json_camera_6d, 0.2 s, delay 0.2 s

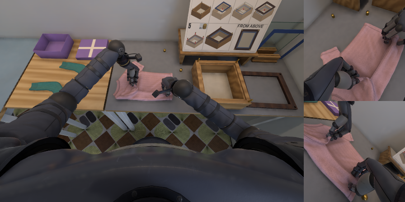R 77 -54 683, 0 41 91, -25 -88 40, 26, tips 15 26 124, 21 67 126, 4 68 125, -13 68 122, -28 70 109. L -104 -104 706, -5 86 52, -44 44 -78, 0, tips 14 -38 125, 22 -50 126, 5 -46 124, -12 -47 122, -28 -49 109. Base. Head 0 66. Camera 1409, 0 -41 -91
{"right": {"position": [0.077, -0.054, 0.683], "rotation": [-0.968, 0.229, -0.104, -0.251, -0.881, 0.401], "gripper": 0.026, "thumb": [0.015, 0.026, 0.124], "index": [0.021, 0.067, 0.126], "middle": [0.004, 0.068, 0.125], "ring": [-0.013, 0.068, 0.122], "little": [-0.028, 0.070, 0.109]}, "left": {"position": [-0.104, -0.104, 0.706], "rotation": [0.896, 0.265, -0.356, -0.442, 0.444, -0.779], "gripper": 0.000, "thumb": [0.014, -0.038, 0.125], "index": [0.022, -0.050, 0.126], "middle": [0.005, -0.046, 0.124], "ring": [-0.012, -0.047, 0.122], "little": [-0.028, -0.049, 0.109]}, "base": [0.000, 0.000, 0.000], "head": [-0.001, 1.151]}

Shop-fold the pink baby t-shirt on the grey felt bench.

{"right": {"position": [0.079, -0.090, 0.688], "rotation": [-0.968, 0.231, -0.102, -0.252, -0.883, 0.397], "gripper": 0.026, "thumb": [0.015, 0.026, 0.124], "index": [0.021, 0.068, 0.126], "middle": [0.004, 0.068, 0.125], "ring": [-0.012, 0.068, 0.122], "little": [-0.027, 0.070, 0.109]}, "left": {"position": [-0.104, -0.104, 0.706], "rotation": [0.896, 0.265, -0.357, -0.442, 0.444, -0.779], "gripper": 0.000, "thumb": [0.017, -0.056, 0.118], "index": [0.020, -0.038, 0.121], "middle": [0.004, -0.043, 0.123], "ring": [-0.012, -0.048, 0.122], "little": [-0.028, -0.049, 0.109]}, "base": [0.000, 0.000, 0.000], "head": [0.001, 1.150]}
